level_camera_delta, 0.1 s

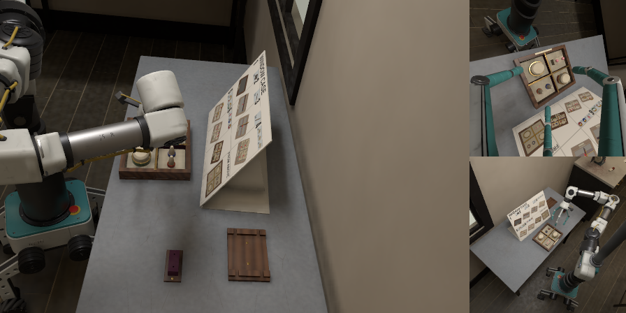R -135 722 838, -15 82 55, 71 -29 64, 119, tips 0 -66 199, 57 33 199, -57 33 200. Base. Camera 1707, 8 68 73, 99 -12 0

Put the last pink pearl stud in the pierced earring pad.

R502497493498498499501t500500500i500500500m500500500 B500500500
